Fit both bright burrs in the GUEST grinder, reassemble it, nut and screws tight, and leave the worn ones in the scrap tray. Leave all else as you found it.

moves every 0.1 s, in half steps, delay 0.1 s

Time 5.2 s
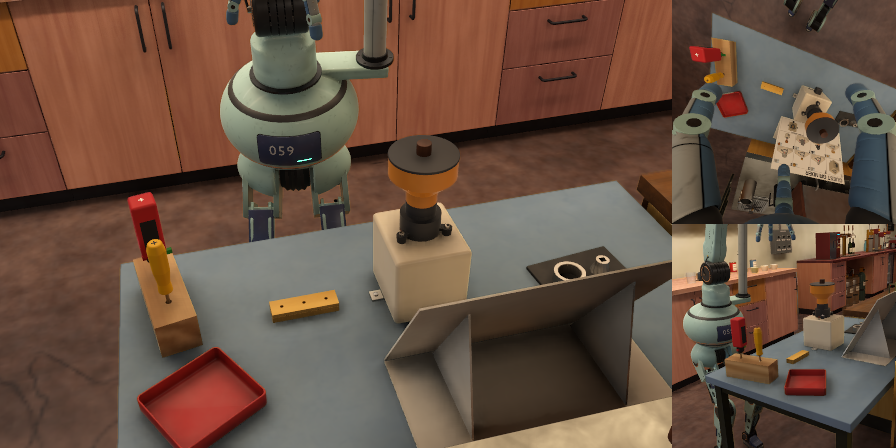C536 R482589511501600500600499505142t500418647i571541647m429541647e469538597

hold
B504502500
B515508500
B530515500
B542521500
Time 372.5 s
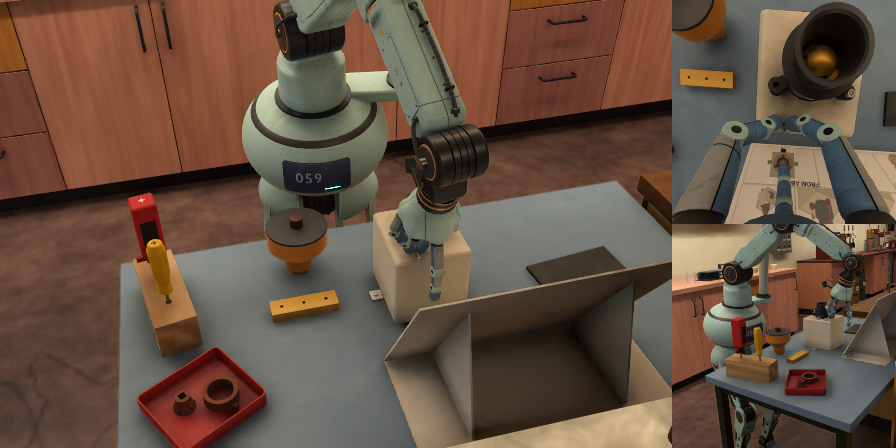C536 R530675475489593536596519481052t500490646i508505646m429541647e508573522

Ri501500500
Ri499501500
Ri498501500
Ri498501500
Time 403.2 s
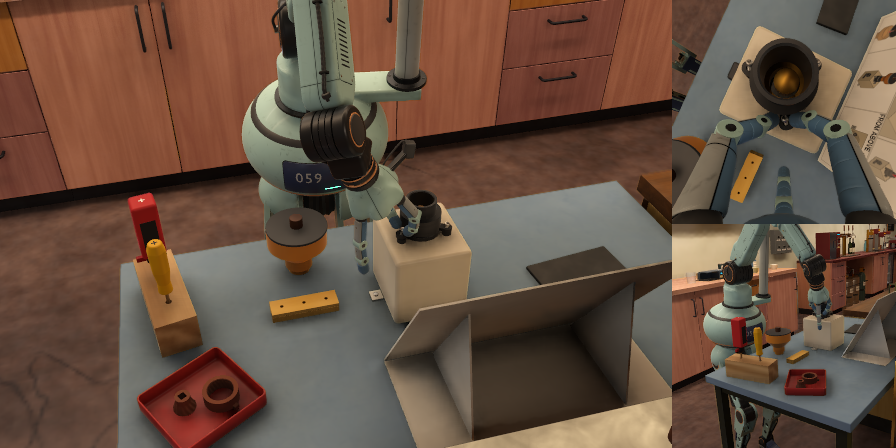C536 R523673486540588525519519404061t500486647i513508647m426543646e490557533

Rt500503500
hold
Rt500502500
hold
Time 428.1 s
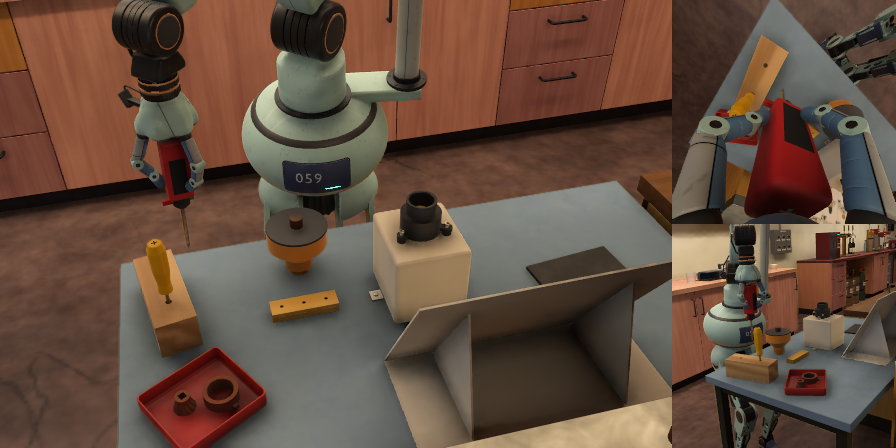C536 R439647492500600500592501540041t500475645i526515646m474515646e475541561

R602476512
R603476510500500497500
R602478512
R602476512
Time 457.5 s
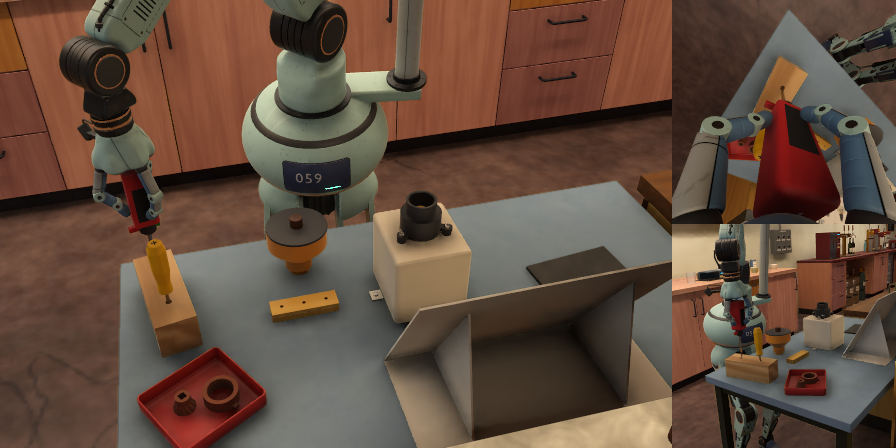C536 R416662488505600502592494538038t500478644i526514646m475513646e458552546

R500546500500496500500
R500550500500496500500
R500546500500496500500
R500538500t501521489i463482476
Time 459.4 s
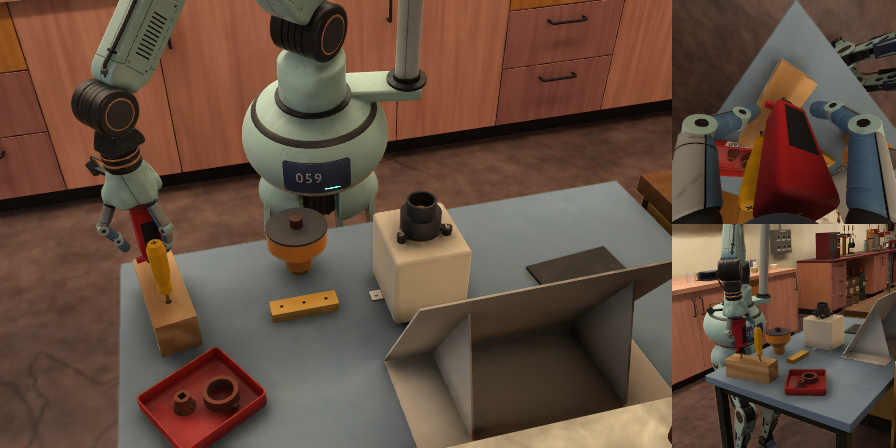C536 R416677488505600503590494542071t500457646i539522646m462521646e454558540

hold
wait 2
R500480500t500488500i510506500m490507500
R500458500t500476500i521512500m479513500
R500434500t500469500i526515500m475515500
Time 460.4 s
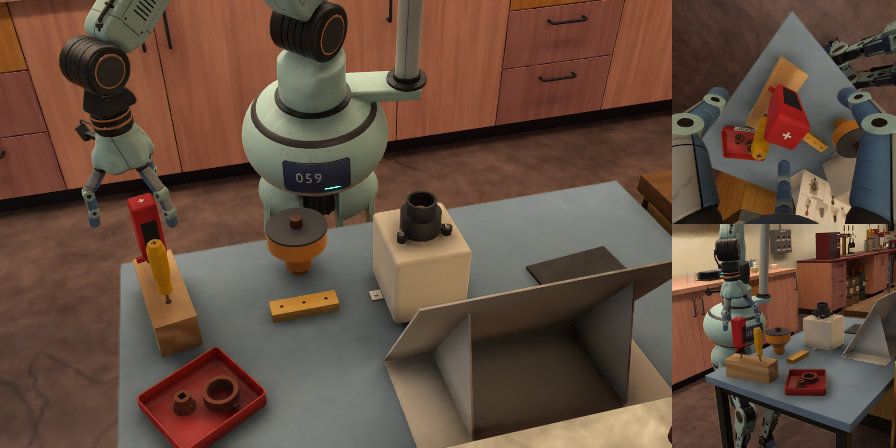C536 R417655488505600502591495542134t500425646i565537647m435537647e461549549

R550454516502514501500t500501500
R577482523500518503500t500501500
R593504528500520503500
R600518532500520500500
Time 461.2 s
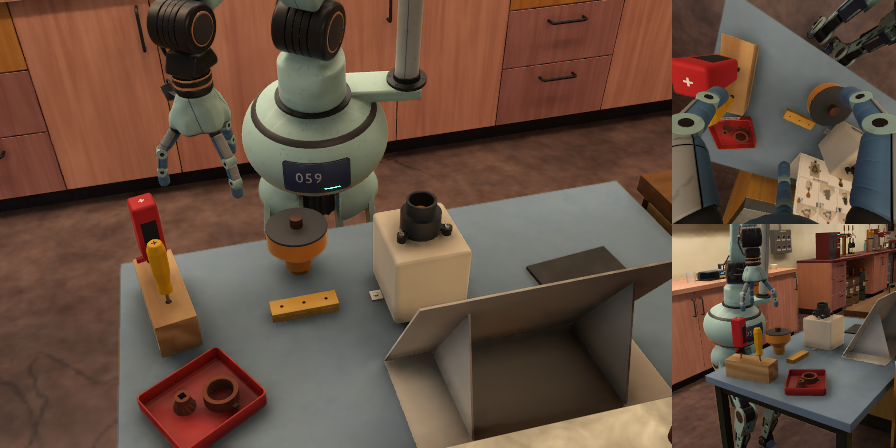C536 R451652500502600501599498515134t500425647i565538647m435538647e479539566

R592536529500520500500
R588548529499520502500
R578560524499520502500
R559572518500520500500
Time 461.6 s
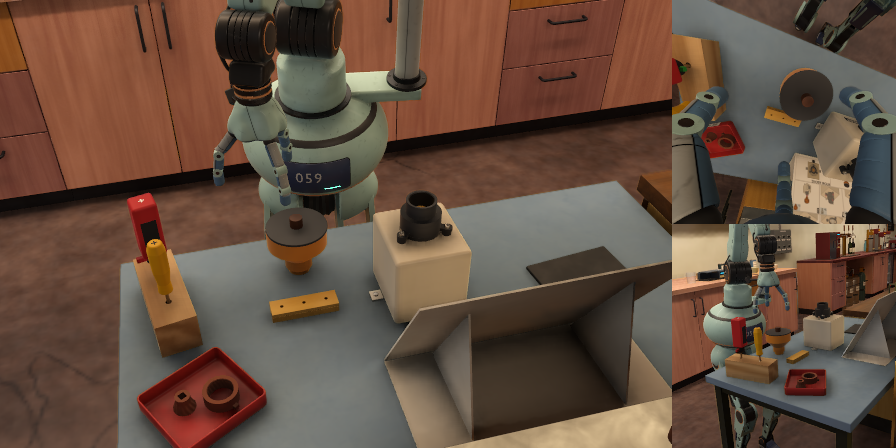C536 R471661506500600500600500500134t500425647i565538647m435538647e482538568

R541582512500520500500
R521568505500514500500
R508548503500508500500
R500524503
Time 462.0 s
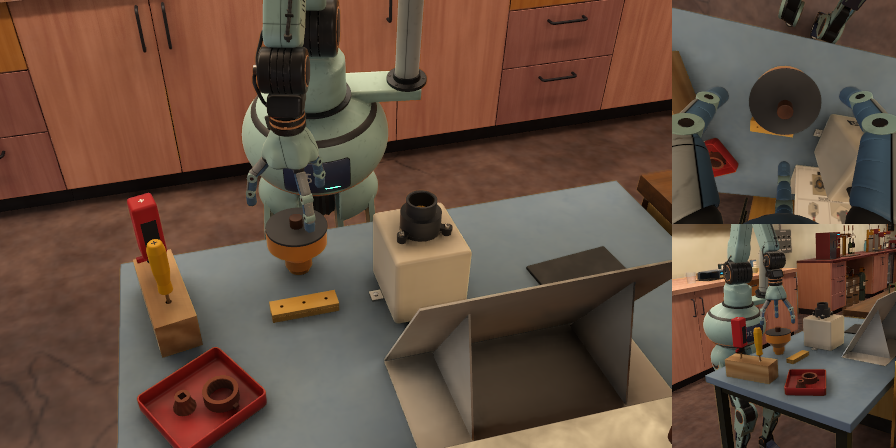C536 R478677509500600500599501488134t500425647i565538647m435538647e482542557

R499508502
hold
hold
hold
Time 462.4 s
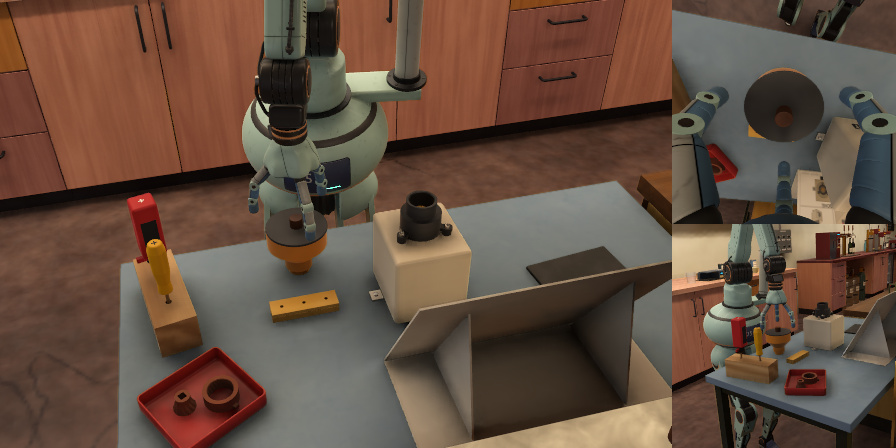C536 R478679509500600500599500487134t500425647i565538647m435538647e482542556

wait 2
R501516498
R501534498
R500548500
R500554500
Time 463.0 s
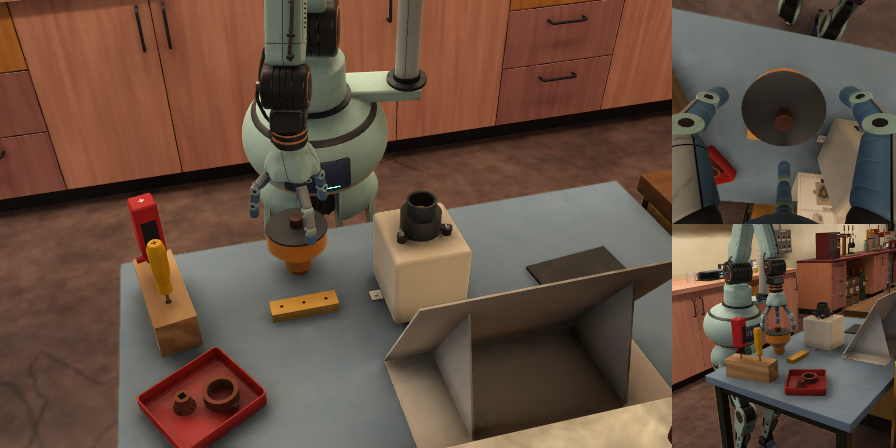C536 R478684509500600500599500487134t500425647i565538647m435538647e482545550

R500548500
R500532500
R500516500
hold
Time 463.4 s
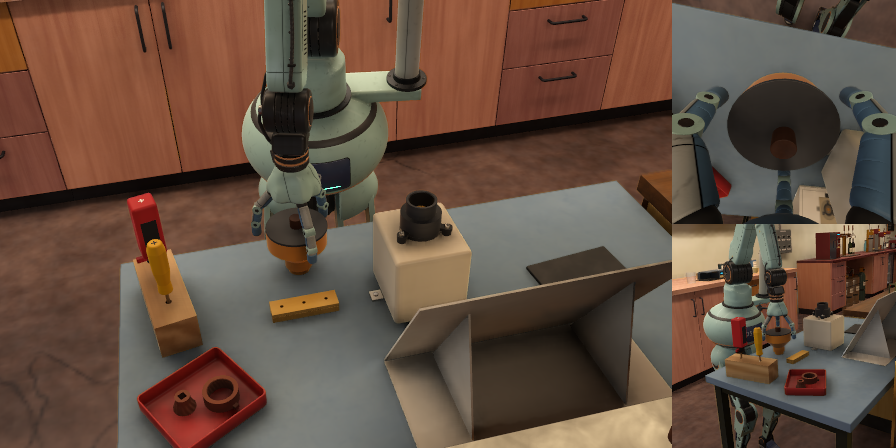C536 R478693509500600500599500487134t500425647i565538647m435538647e481550543

R500500500
hold
Rt500505500i496498500m504498500
hold
Ri496498500m504498500
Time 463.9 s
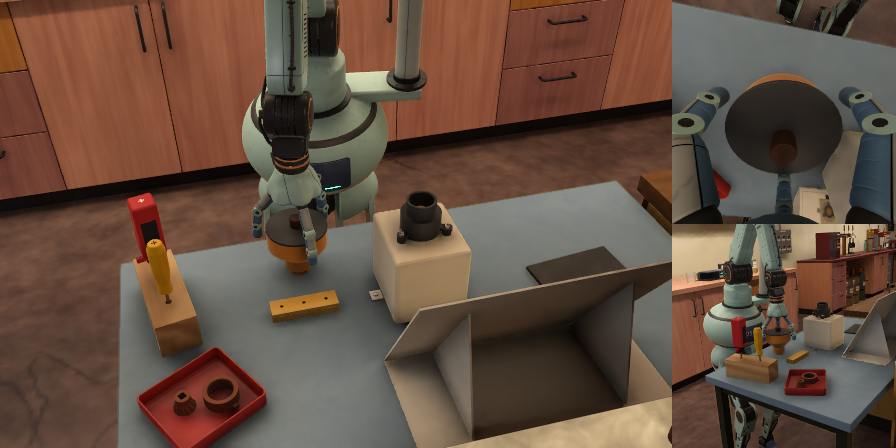C536 R478693509500600500599500487128t500429647i562536647m438536647e481550543

Rt500502500i496498500m504498500
Rt500502500i496498500m504498500
Rt500502500i496498500m504498500
Rt500503500i496497500m504498500
Rt500503500i496497500m504497500
Rt500503500i496497500m504497500
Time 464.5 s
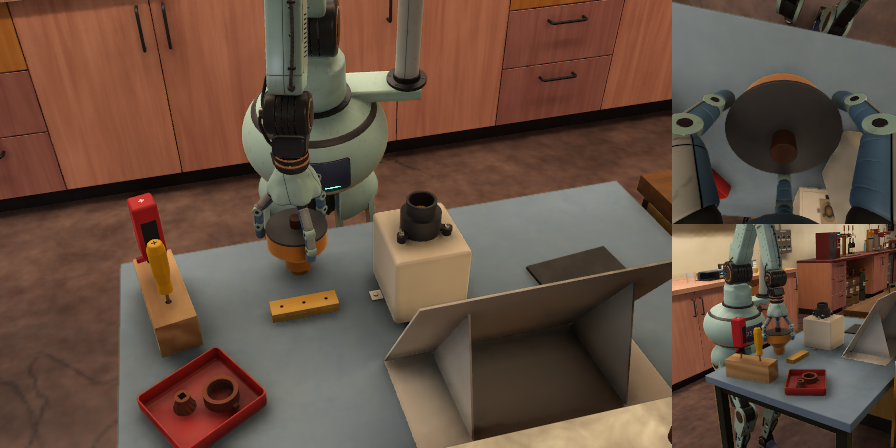C536 R478693509500600500599500487116t500433647i556533647m444533647e481550543

Rt500503500i496498500m504497500
Rt500503500i496498500m504498500
Rt500504500i496498500m504498500
Rt500501500i499499500m501499500
Rt500507501i490494501m510494501
Rt500515500i480488499m520488499
Rt500520500i474485498m526485498
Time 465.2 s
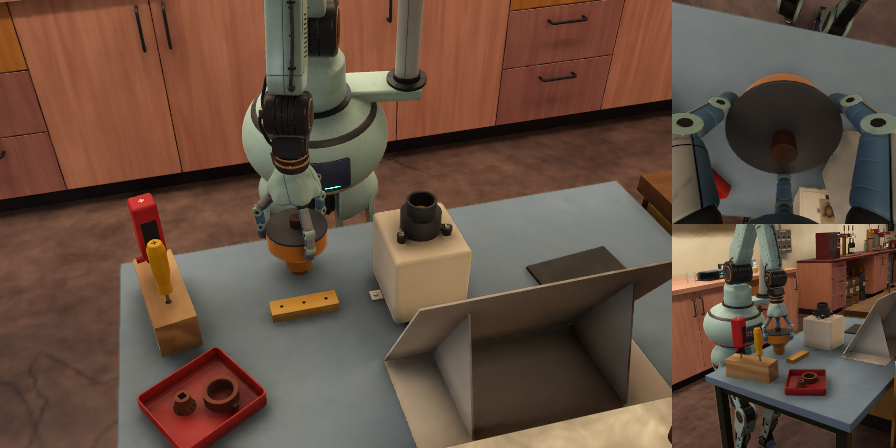C536 R478693509500600500599500487105t500437647i552530647m449529647e481550543

hold
hold
R500486500
R500466500i475485498
R500442500500502500500
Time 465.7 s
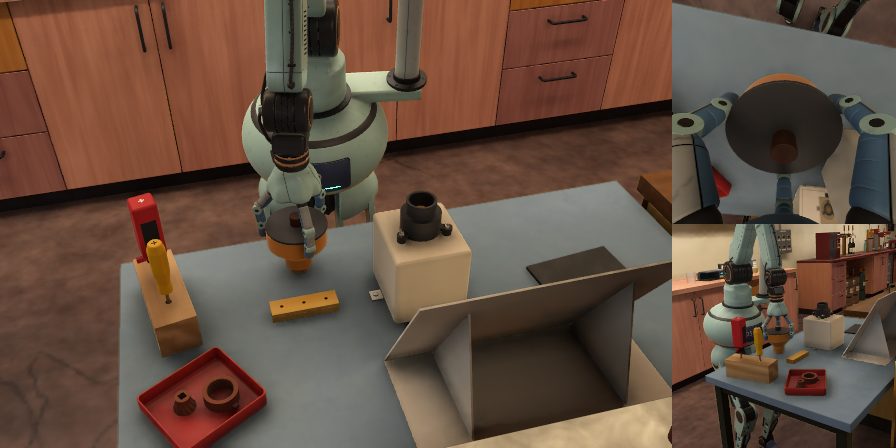C536 R478689509500600500599500487105t500438647i551530647m449530647e482548546

R500420500500504500500
R500406500500506500500
R500402500500506500500
R506400499500504500500
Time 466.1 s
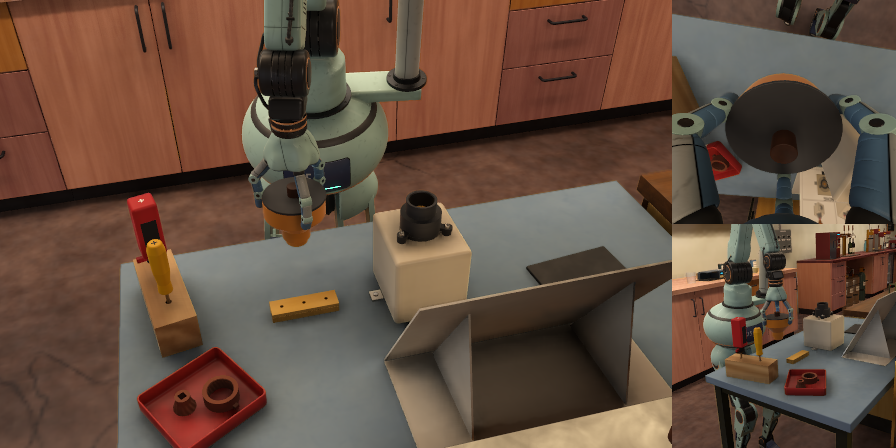C536 R478670509500600500599500483105t500438647i551530647m449530647e483539564

R512402497500504500500
R529406491501504498500
R545414486501506498500
R562430478
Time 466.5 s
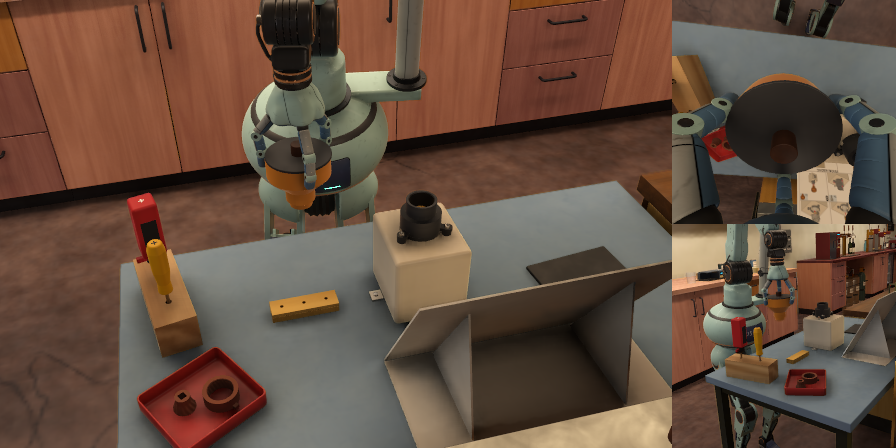C536 R484649507500600500598500480105t500438647i551530647m449529647e484535579

R578446474500504500500
R587460471500506500500
R591470472501506498500
R594474472501504498500
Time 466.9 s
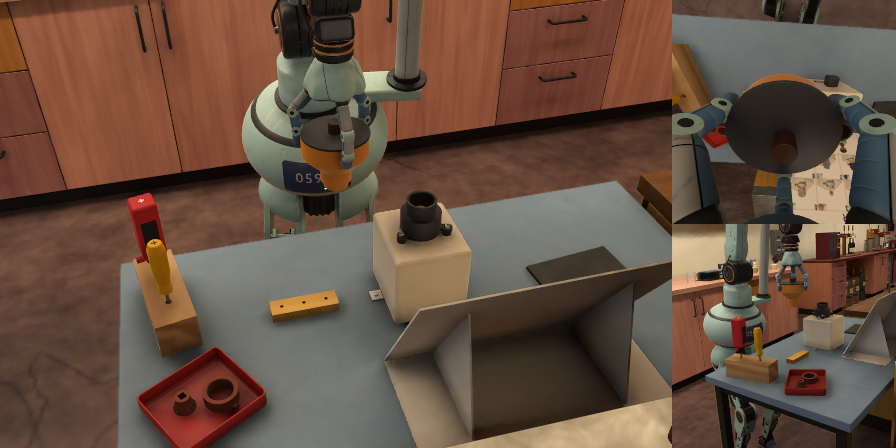C536 R503639502499600500597501476105t500438647i551530647m449529647e485536577

R594476469500504497500
R595478470500504497500
R591482472501504498500
R580498474500504500500
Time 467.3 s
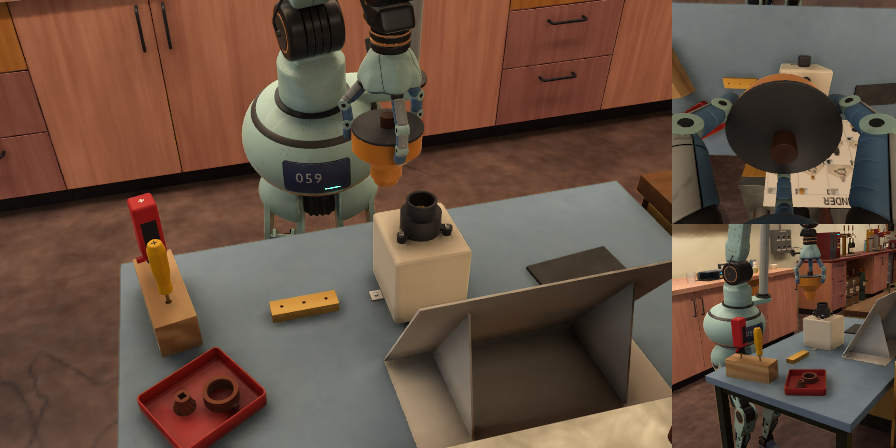C536 R524634496499600500596501473105t500438647i551530647m449529647e489538569

R564514480498504499500
R538524488
R514528495
R501520498i476484497
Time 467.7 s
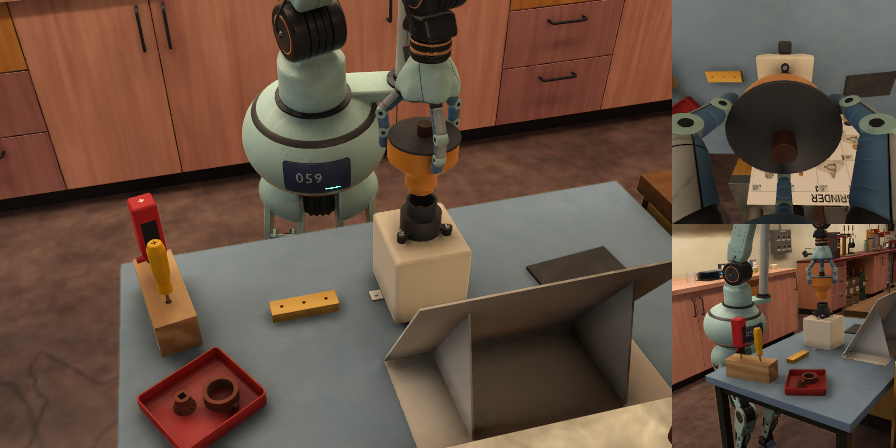C536 R533638493499600500596501471105t500438647i551530647m449529647e494540563

R500506500
hold
hold
hold
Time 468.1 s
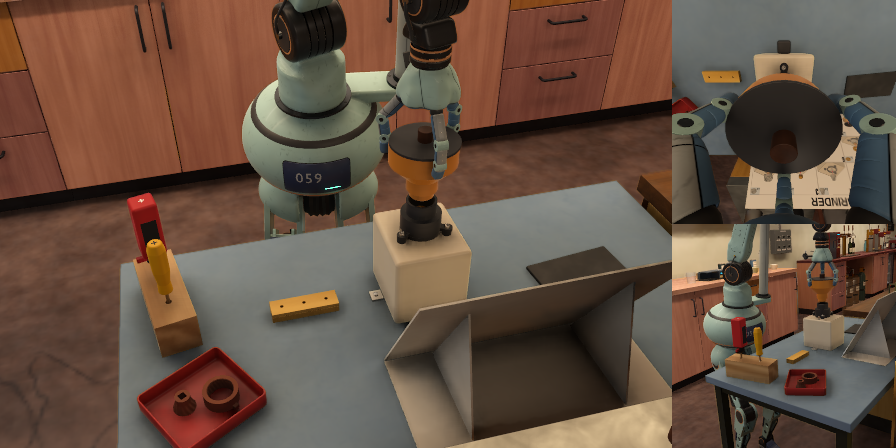C536 R533639493500600500596500471105t500437647i552530647m449529647e494540563

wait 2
R500500500
R500502500
R500506500
R500508500
R500510500
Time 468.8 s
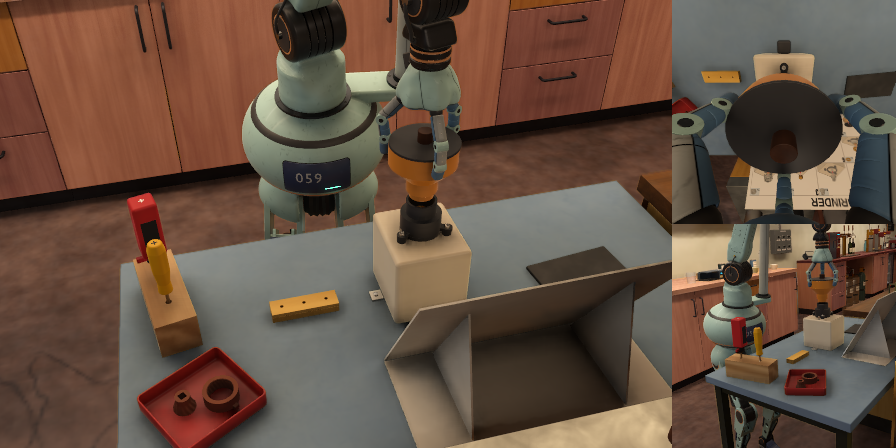C536 R533640493500600500596500471105t500437647i552530647m449529647e494540562

R500510500
R500510500
R500510500
R500510500
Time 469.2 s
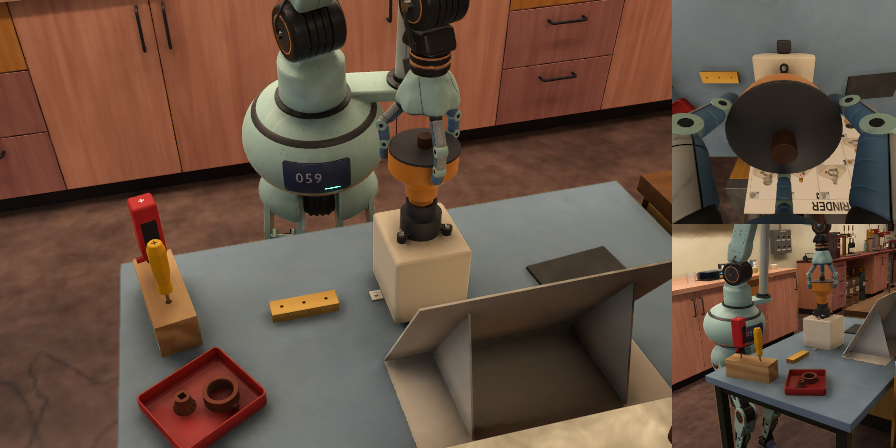C536 R533643493500600500596500471105t500437647i552530647m449530647e495541561

R500512500
R500512500
R500510500
R500510500
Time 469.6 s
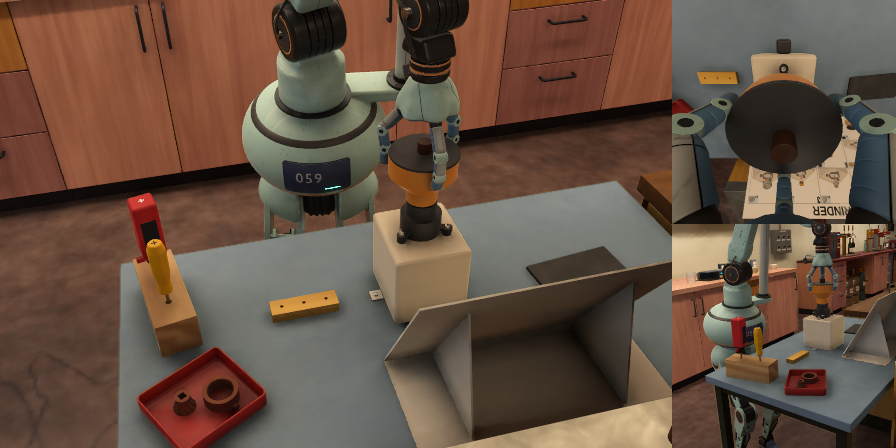C536 R533645493500600500596500471105t500437647i552530647m449530647e495541560

R500510500
R500500500
hold
R500500500
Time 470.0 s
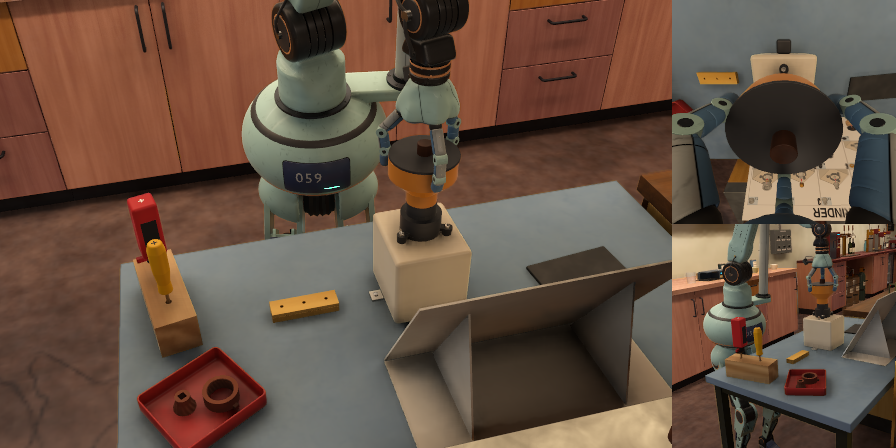C536 R533645493500600500596500471104t500437647i552530646m449530647e495541560

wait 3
Rt500514501i481488500m518489499
Rt500505500i494496500m506496500
Rt500499500i501501500m499501500
Rt500497500i503501500m497502500
Rt500495500i504502500m496502500
Rt500492500i508505500m491505500
Rt500495500i507504500m492504500
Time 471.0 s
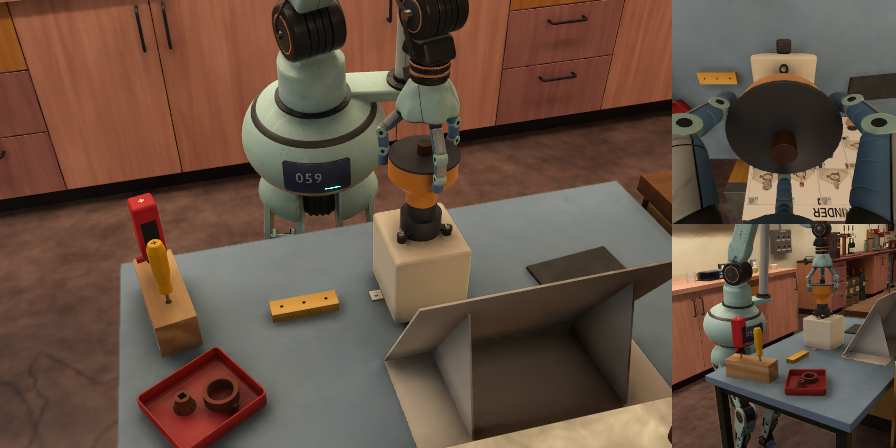C536 R533645493500600500596500471116t500432647i557532647m445532647e495541560

Rt500498500i504503500m495503500
hold
hold
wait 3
R500480500t500489500i510506500m489506500
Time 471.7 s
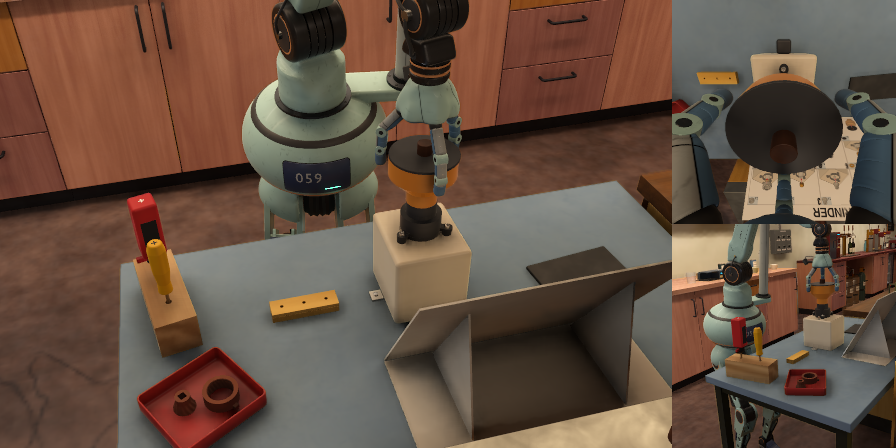C536 R533645493500600500596500471124t500430647i561535647m440535647e495541560

R500456500
R500428500
R498410503t500497500i503501500
R489416522
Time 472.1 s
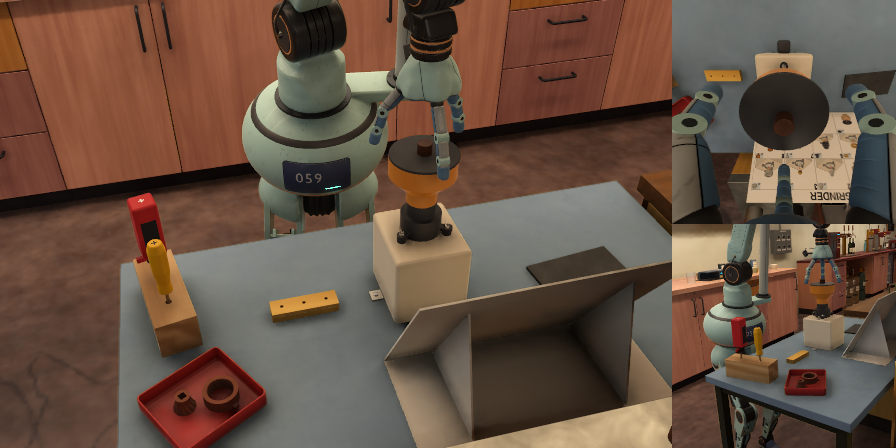C536 R533631494500600500596500471142t500418647i571541647m429541647e492539566

R480434542
R469458567
R462476581
R466486571
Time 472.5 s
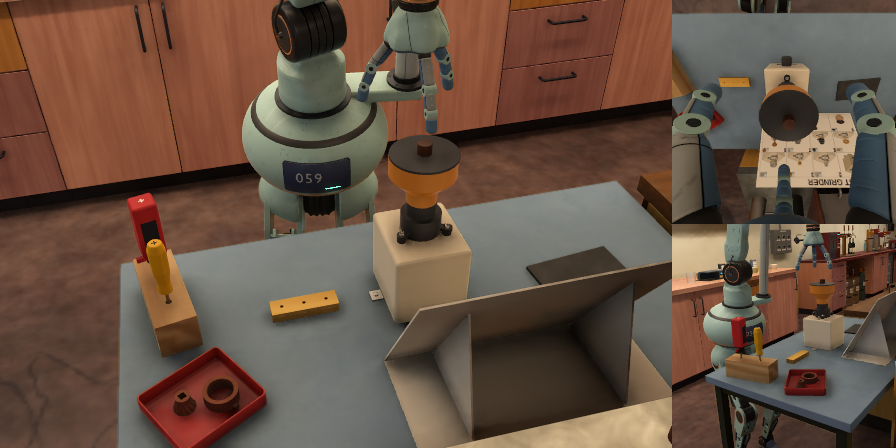C536 R527620507500600499596500471142t500418647i571541647m429541647e484535581

R478492548
R491498523
R497500508
hold
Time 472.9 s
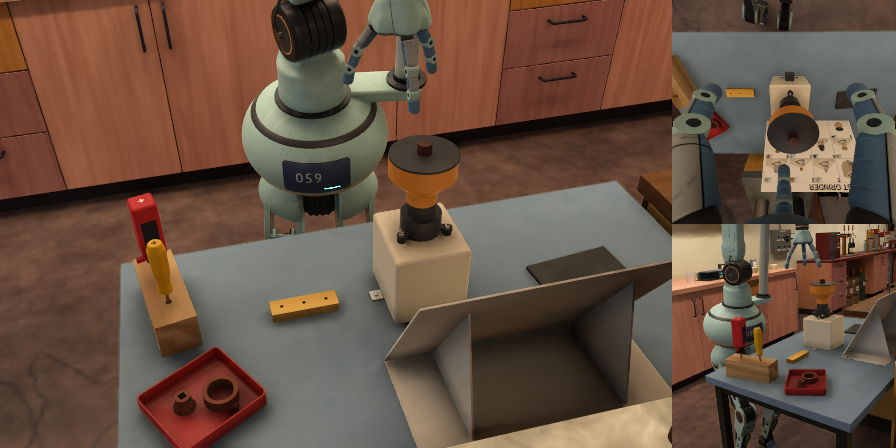C536 R523619514500600500596500471142t500418647i571541647m429541647e481534587

hold
hold
hold
hold
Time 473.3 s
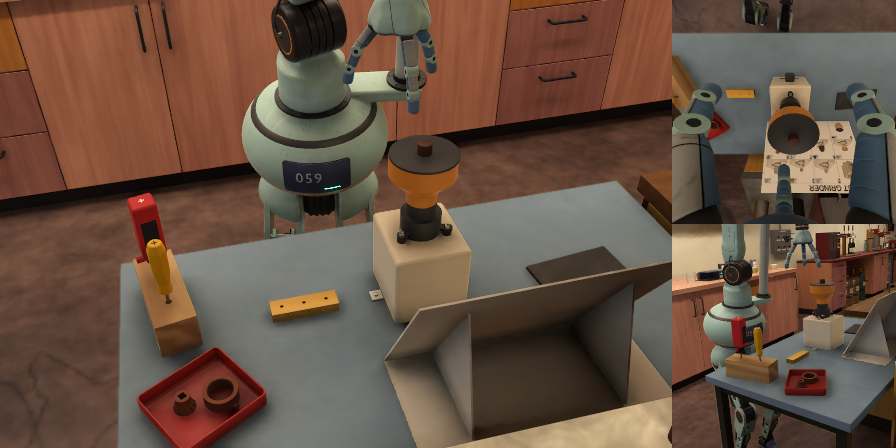C536 R523619514500600500596500471142t500418647i571541647m429541647e481534587

hold
hold
hold
hold
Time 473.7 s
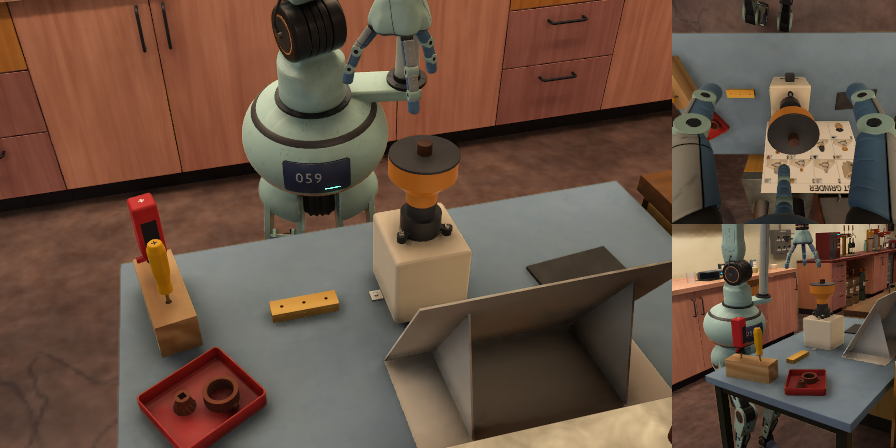C536 R523619514500600500596500471142t500418647i571541647m429541647e481534587

done
